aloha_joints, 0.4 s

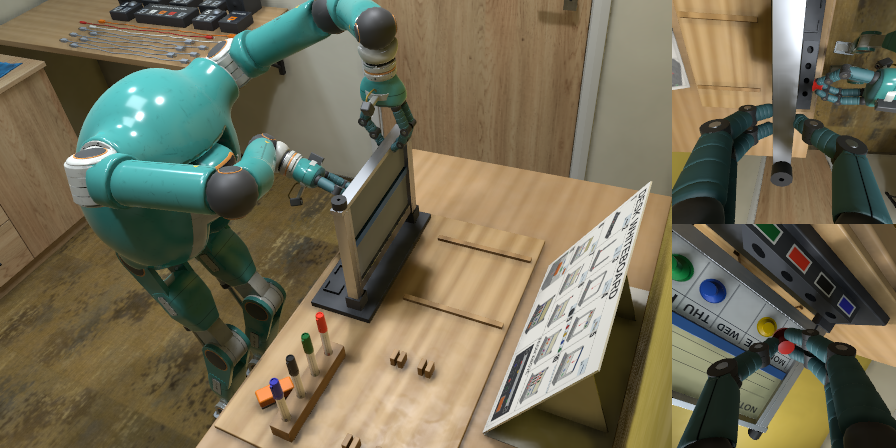R joints 114 23 -94 121 27 -106 -9, 475 70 122, 91 7 -40, -32 75 -58, 6, tips 0 -13 145, 12 9 146, -12 12 147. L joints 132 43 -83 62 -68 102 -130, 565 80 284, 1 1 -100, -100 0 -1, 17, tips 0 17 144, 12 -17 145, -12 -17 145. Torso joints 431. Base. Camera 1060 -836 980, -44 62 -65, 87 48 -14
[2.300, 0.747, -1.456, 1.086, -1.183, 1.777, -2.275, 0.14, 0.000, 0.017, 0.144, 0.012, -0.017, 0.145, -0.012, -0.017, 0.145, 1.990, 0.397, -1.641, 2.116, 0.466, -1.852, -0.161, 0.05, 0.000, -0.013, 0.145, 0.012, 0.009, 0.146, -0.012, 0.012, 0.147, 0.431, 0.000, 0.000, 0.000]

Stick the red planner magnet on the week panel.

[2.286, 0.745, -1.461, 1.091, -1.184, 1.769, -2.278, 0.02, 0.000, -0.010, 0.131, 0.012, 0.008, 0.133, -0.012, 0.005, 0.136, 2.113, 0.204, -1.879, 1.960, 0.402, -1.871, -0.394, 0.00, 0.000, -0.003, 0.141, 0.012, 0.003, 0.143, -0.012, 0.003, 0.144, 0.431, 0.000, 0.000, 0.000]
